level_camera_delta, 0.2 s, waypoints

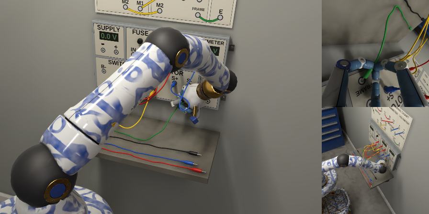R 86 513 985, -49 65 59, -70 -69 18, 2, tips 0 -13 133, 2 2 133, -9 6 132. Base. Camera 1456, 2 47 88, 100 -5 0

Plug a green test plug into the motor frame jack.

R501500500500500501498t500504498i495496496m503498498 B500500500
